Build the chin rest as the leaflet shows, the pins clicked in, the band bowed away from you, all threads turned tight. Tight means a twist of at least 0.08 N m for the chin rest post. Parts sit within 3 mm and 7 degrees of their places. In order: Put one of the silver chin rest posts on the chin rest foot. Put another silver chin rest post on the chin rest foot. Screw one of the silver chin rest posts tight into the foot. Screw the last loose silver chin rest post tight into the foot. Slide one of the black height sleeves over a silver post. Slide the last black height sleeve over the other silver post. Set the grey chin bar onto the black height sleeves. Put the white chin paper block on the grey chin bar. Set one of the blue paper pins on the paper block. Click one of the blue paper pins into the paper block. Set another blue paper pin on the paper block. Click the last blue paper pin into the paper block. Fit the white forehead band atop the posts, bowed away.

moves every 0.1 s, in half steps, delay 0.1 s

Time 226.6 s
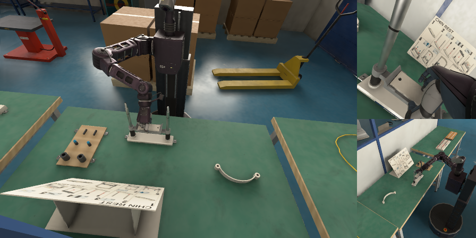C547 R470659382510600499491500400031t513510591i513570592m506537562r491534553l481533547e411598440

Rr500500502l500500501
R502496501l500500501
R502484501r500500502l500500501
R502470501r500500501l501500501
R503462504
R503464504l500500501
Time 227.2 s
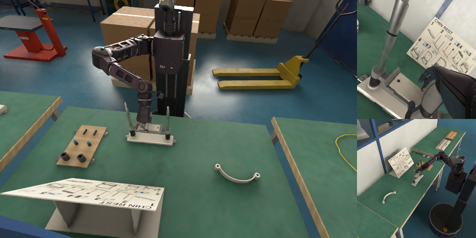C547 R470656382510600499491500400031t513510591i513570592m506537562r491534555l482533549e411597440

R502476501
R502488501
hold
hold
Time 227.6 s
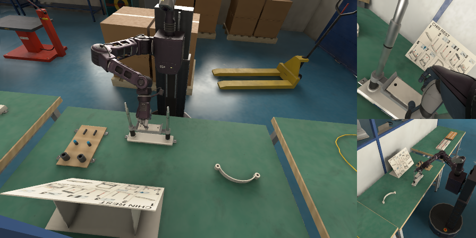C547 R470651382510600499491500400031t513510591i513570592m506537562r491534555l482533550e410594441

hold
Rt500499500i500500501
Rt501497506i499505507
Rt501490511i499512512
Rt501484511i500515510
Rt500485506i501511505
